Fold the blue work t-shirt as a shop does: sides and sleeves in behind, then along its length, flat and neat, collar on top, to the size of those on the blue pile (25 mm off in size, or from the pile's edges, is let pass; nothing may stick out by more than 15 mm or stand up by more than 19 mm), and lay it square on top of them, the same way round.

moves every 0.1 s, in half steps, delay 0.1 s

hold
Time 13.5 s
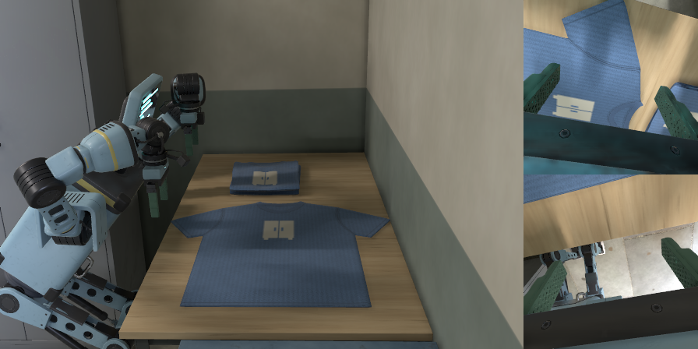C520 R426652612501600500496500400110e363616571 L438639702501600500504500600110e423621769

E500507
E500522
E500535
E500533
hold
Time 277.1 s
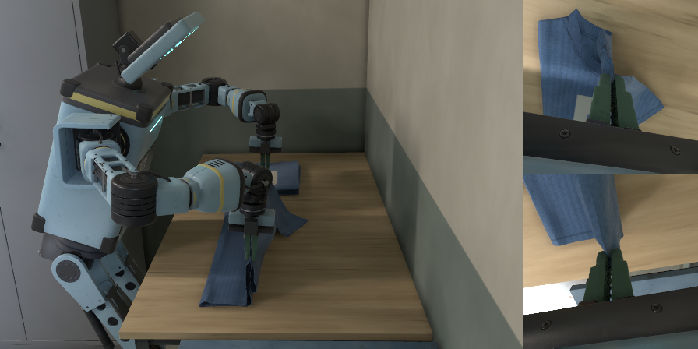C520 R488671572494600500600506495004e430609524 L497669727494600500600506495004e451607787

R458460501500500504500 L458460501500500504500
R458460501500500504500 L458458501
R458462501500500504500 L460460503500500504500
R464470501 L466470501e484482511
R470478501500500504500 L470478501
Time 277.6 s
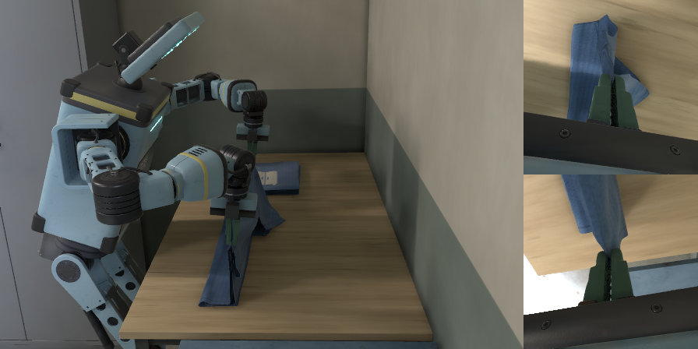C520 R477660572491600500600509495004e423606521 L485658728491600500599509495004e445604791

R472480501 L472480501500500502500
R474482501 L472482501500500504500
R472480503500500502500 L472480501
R472480503500500504500 L472480501
R472482501 L474480501500500502500
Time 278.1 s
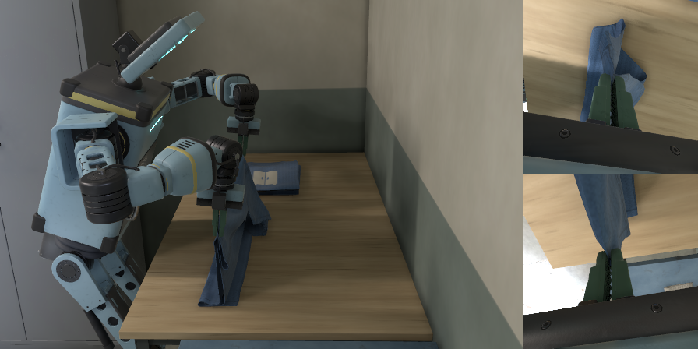C520 R469654573490599500599510495004e418604519 L477652728489599501599511495004e442601794

R472482501 L474480501500500504500
R472480501500500502500 L472480501
R472480501500500504500 L472482501500500502500
R472482501 L472482501500500502500
R472482501 L472480501500500504500
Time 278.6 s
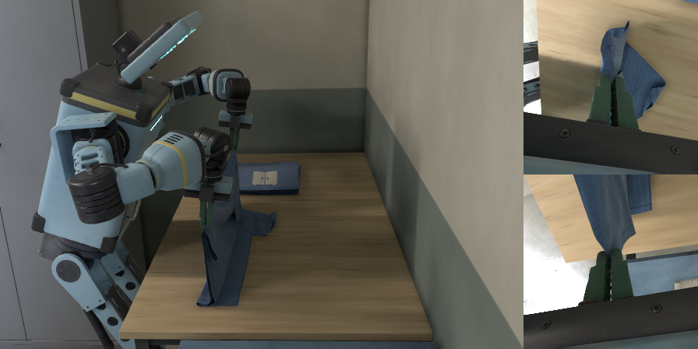C520 R461648573488599500599512495004e414603518 L470647729488599501599512495004e439600796

R472480501500500502500 L472480501
R474482501500500504500 L474482501
R484488501 L484488501
hold
L500500500
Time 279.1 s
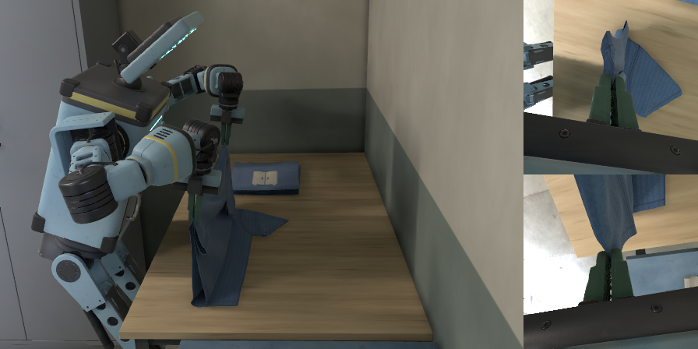C520 R455644573486599500599514495004e410603517 L463642729486599501599514495004e436598797

hold
hold
hold
hold
hold
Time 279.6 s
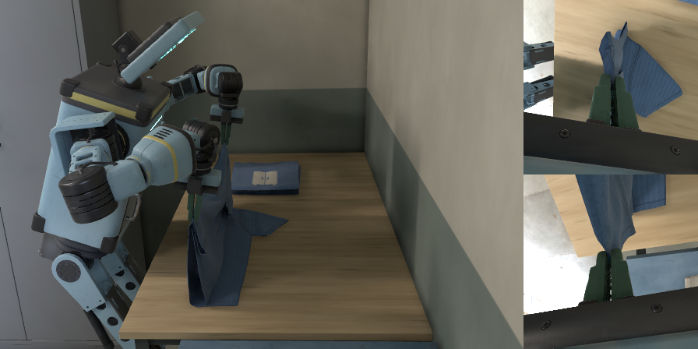C520 R455644573486599500599514495004e410603517 L463642729486599501599514495004e436598797

hold
hold
hold
hold
hold
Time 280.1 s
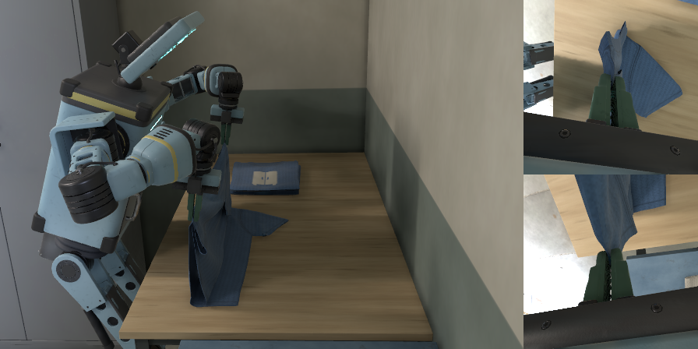C520 R455644573486599500599514495004e410603517 L463642729486599501599514495004e436598797

hold
hold
hold
hold
hold
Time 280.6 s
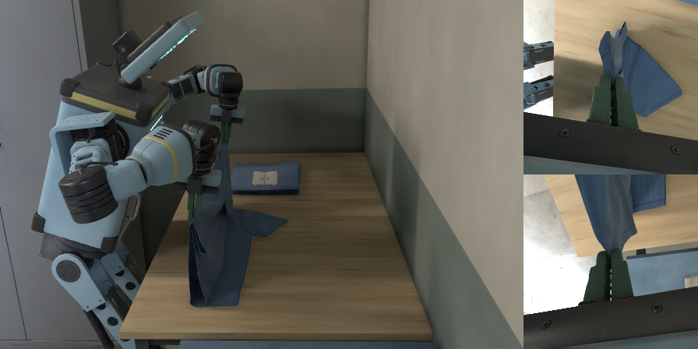C520 R455644573486599500599514495004e410603517 L463642729486599501599514495004e436598797

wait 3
R500500498 L498498504
R498498496 L498498506
R496496496 L498498506
R498496496 L496498506
R498498496 L496496508
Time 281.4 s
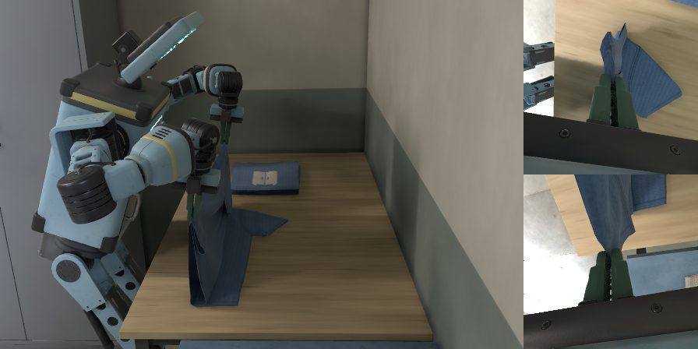C520 R454643572486599500599514495004e409603517 L463642730486599501599514495004e435598798

R498498496502500500500 L498496508
hold
hold
L500500500500502502500
hold
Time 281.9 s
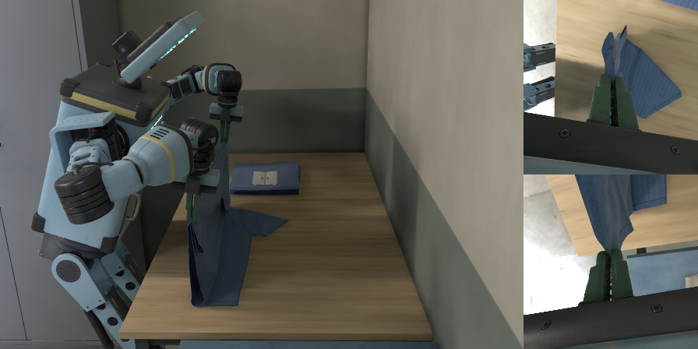C520 R454643572486599501599514495004e408603516 L462641731486599501599514495004e434599798

L498500500500500500500
hold
L500500500
hold
hold
hold
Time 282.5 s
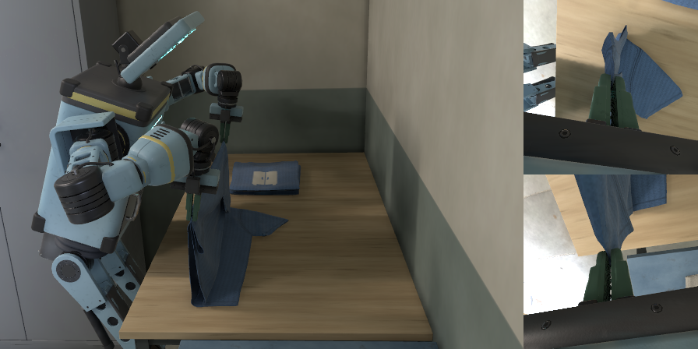C520 R454643572486599501599514495004e408603516 L462642731486599501599514494004e434599798

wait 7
R506500500 L506500504
R512500498498500500500 L512502506
R514502498 L516502505
R516502497 L516502503
R518506497 L516506501
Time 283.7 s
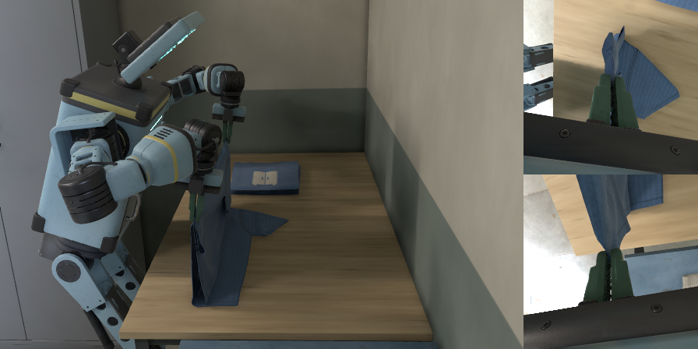C520 R456643572486599500599514495004e410603517 L465642732486599500599514494004e434599798

R518510497 L518512501
R520512497 L520514499
R522512499 L520512499500500502500
R520512499500500502500 L520512499e510498496
R520512499e516496503 L520512499e508498496
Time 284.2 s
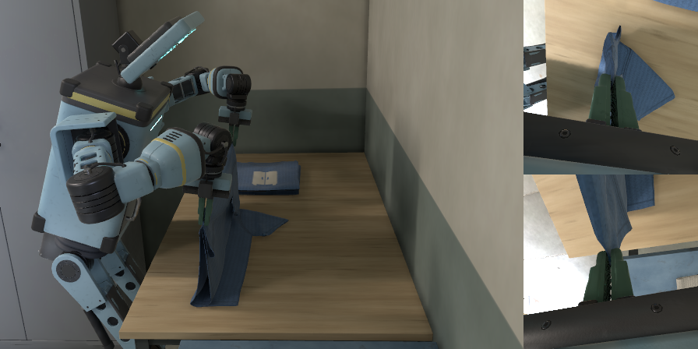C520 R462646571486599500599514495004e413603518 L470645732485599500599515494004e437600797

R520512499 L520512499e510498494
R522512497 L520512499e512500492
R522520497498500502500 L524520501500500502500
R526526499 L526526501
R528528499500500502500 L528528499500500502500
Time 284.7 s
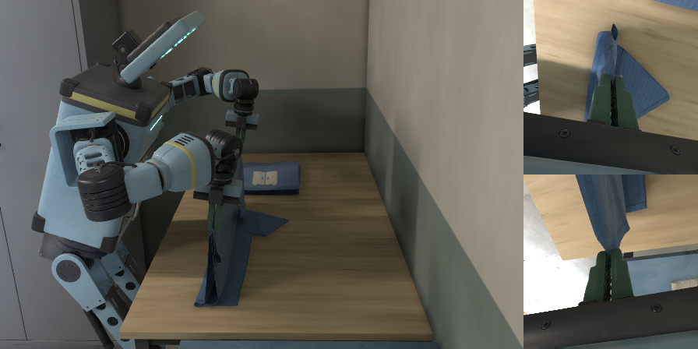C520 R467651571484599500599516495004e418603519 L476649732484599500599516495004e440600795

R526528497500500502500 L528528499500500502500
R526528497500500502500 L526528499500500502500
R528526499500500502500 L526528499500500502500
R528528499500500502500 L528528501500500502500
R526528499500500502500 L528528501
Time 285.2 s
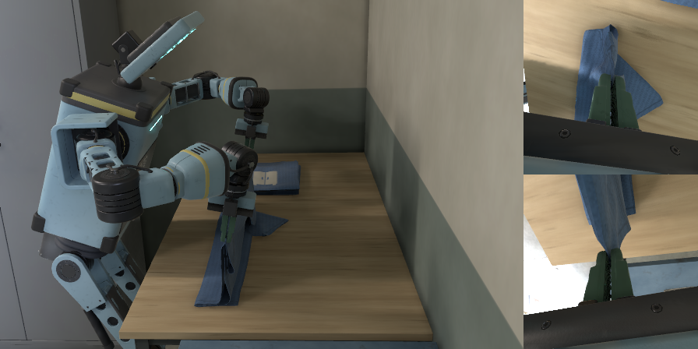C520 R475658571482598500598518495004e424605521 L483657731482598500598518495004e444603792

R526528499500500502500 L526528499502500502500
R528526497500500502500 L526528499
R528526497 L526528499500500502500
R526528497500500502500 L528528499500500502500
R526528499498500502500 L526528499500500502500
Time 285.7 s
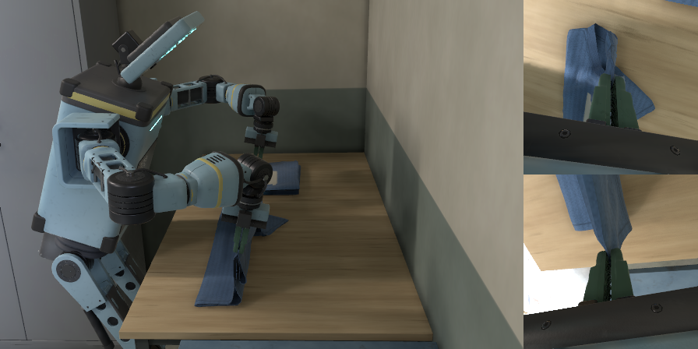C520 R482666570480598501598520495004e430608524 L491665731480598500598520495004e449606788

R528528499498500502500 L526528501500500502500
R528528499500500502500 L526528501500500502500
R528526497500500502500 L528528499500500502500e521504481
R526522497500500502500e522502513 L526524499500500502500
R524520499500500504500 L524520499500500504500
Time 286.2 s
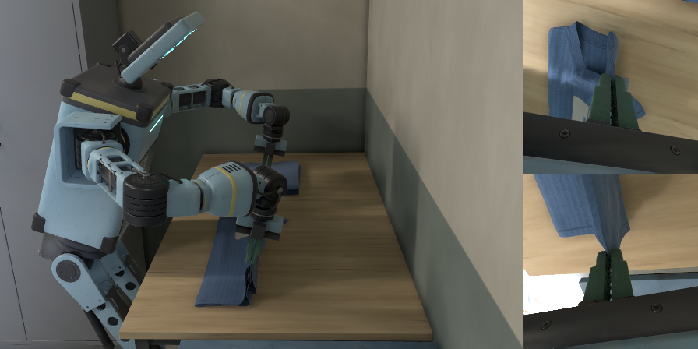C520 R490674570477597500597523495004e436611528 L498672731477597500597523495004e454609784

R524516499 L524518499
R522520499500500504500 L524520501502500502500
R524518497 L524518499502500502500
R524518497500500502500 L522518499500500504500
R522520499498500502500 L520520499
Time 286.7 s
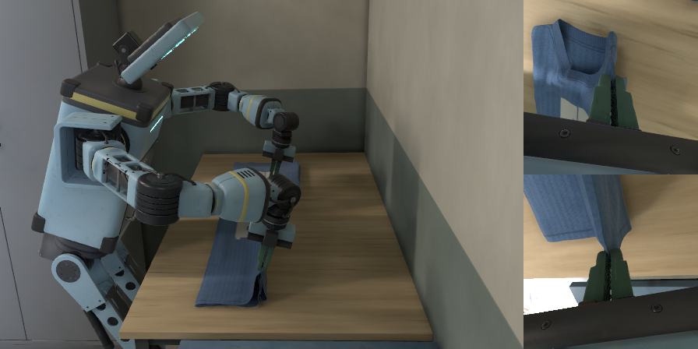C520 R496679570475597501597525495004e442612532 L505677730475597501597525495004e459611779

R522520499498500502500 L520522499500500502500
R522522499500500504500 L522522501500500502500
R522522497 L522522501500500504500
R520522499500500502500 L520522499
R520520499 L520522499502502502500
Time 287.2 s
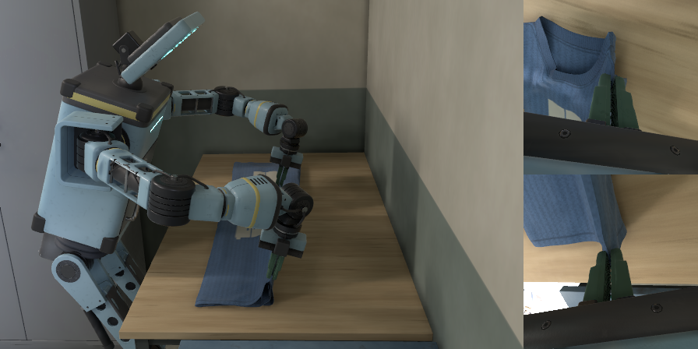C520 R502685570472596501596528495004e448615537 L510683730472596500596528495004e463614773

R522522499500500502500 L520524499
R522522499 L520524499500500502500
R522522499498500502500 L520522501500500504500
R522520497498500502500 L520522499
R520522497500500504500 L520524499500500502500
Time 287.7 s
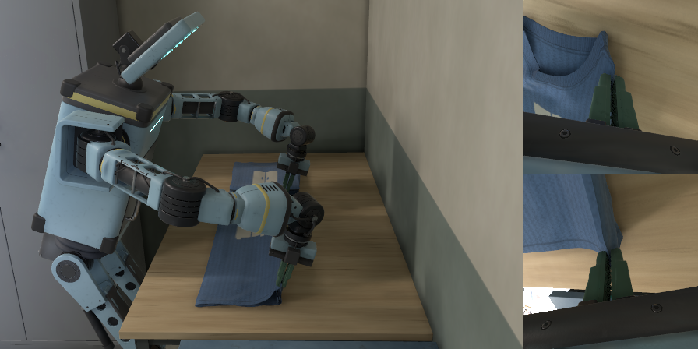C520 R508691570470595500595530495004e453618543 L516689730469595501595531494004e467618767

R520522497 L520522499500500502500
R522522499500500502500 L520522499500500502500
R522520499 L520522499502500502500
R518518499498500502500 L516520499502500502500
R514516500 L514516500
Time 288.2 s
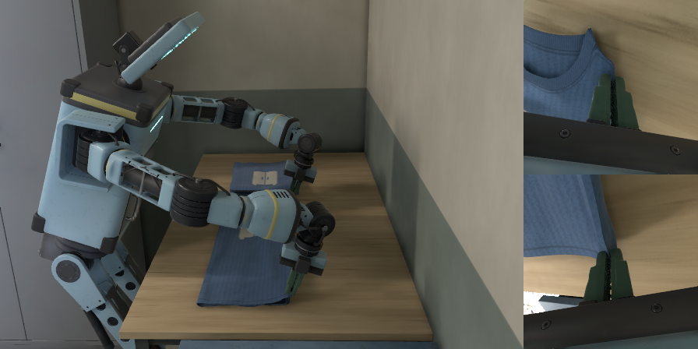C520 R513697569468595501594532495004e458622550 L522695730467595501594533495004e470622759

R512516500 L512516500500500502500
R512516500500500502500 L510516500
R512514500 L510516500
R510514500 L512514500
R506508500 L508508500500500502500
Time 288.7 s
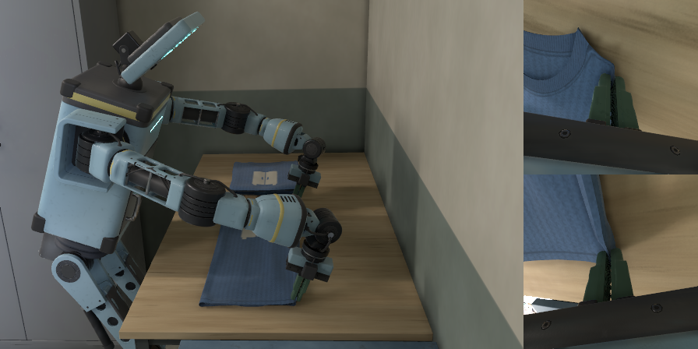C520 R516701569466594501594534495004e462625557 L525699729466594501594534495004e472625752

hold
hold
hold
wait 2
R502502500500500500510 L500502500500500498510
R504504500 L502504500
